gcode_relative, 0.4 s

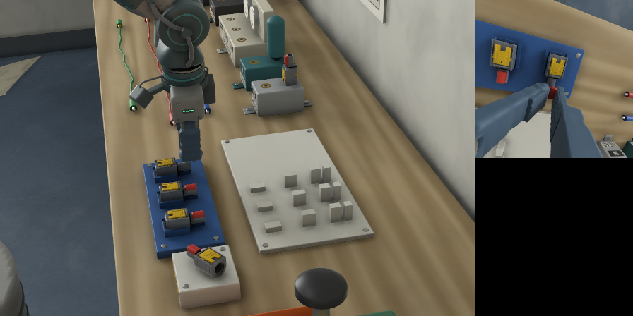R 421 233 57, -3 18 -98, -13 98 18, 9. Base. Camera 525 -846 681, -2 86 -51, 100 0 -5

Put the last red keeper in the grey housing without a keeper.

G91 G1 X-2.7 Y0.9 Z-2.9 A0.0 B0.0 C0.0 S6.9
